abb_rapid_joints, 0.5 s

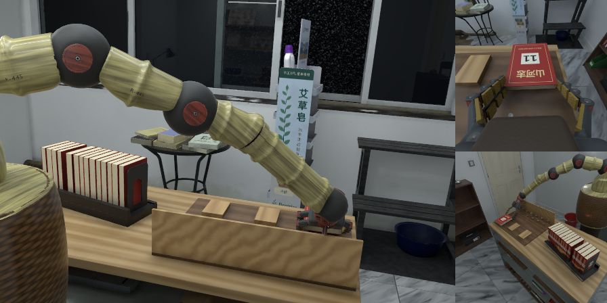R joints 65 77 27 25 74 48 -115, 589 -709 41, 81 -3 -59, -4 -100 0, 112. Torso joints 404. Base. Camera -595 -602 588, 95 15 -27, 17 -98 5
MoveAbsJ [64.6,77.3,26.9,25.3,73.8,48.5,-114.8], vmax, fine, tool0;
g_MoveTo 112.5;
Set_torso [403.7];
Set_base [0.0,0.0,0.0];

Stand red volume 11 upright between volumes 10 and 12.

MoveAbsJ [60.7,73.8,18.4,32.5,50.1,44.3,-92.4], vmax, fine, tool0;
g_MoveTo 102.8;
Set_base [-0.1,-0.2,0.0];
